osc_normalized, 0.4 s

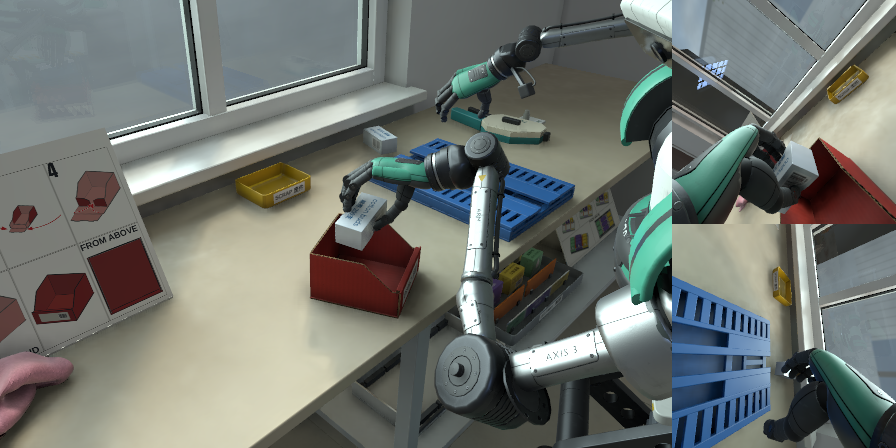R 449 -571 951, 16 -47 -87, 92 39 -4, 71, tips 15 4 124, 21 90 125, 4 90 125, -12 90 122, -27 92 108. L 513 -78 940, 47 20 -86, -88 14 -45, 43, tips 15 -16 125, 20 -74 125, 4 -75 126, -12 -69 122, -28 -71 110. Base. Camera 248 711 1410, 32 -80 -51, -93 -37 0

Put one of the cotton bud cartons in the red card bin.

[0.000, 0.000, 0.000, 0.000, 0.000, 0.000, -0.47, 0.000, 0.000, 0.000, 0.000, 0.000, 0.000, 0.000, 0.000, 0.000, 0.000, 0.000, 0.000, 0.000, 0.000, 0.000, 0.006, 0.002, -0.063, 0.000, 0.000, 0.028, 0.40, 0.000, 0.000, 0.000, 0.000, 0.000, 0.000, 0.000, 0.000, 0.000, 0.000, 0.000, 0.000, 0.000, 0.000, 0.000, 0.000, 0.000, 0.000]
